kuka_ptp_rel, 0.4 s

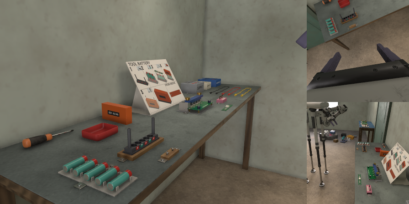R joints -29 124 46 147 71 100 -121, 435 -204 341, 62 -11 -78, -12 -99 4, 110. Torso joints 637. Base. Camera 399 360 323, 59 -78 -22, -80 -60 -1

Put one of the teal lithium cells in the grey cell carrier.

PTP_REL {A1 -0.08, A2 -0.04, A3 -0.35, A4 0.10, A5 -0.20, A6 0.13, A7 -0.09}
SET_base({forward 32.5, left -51.2, turn_left 1.33})
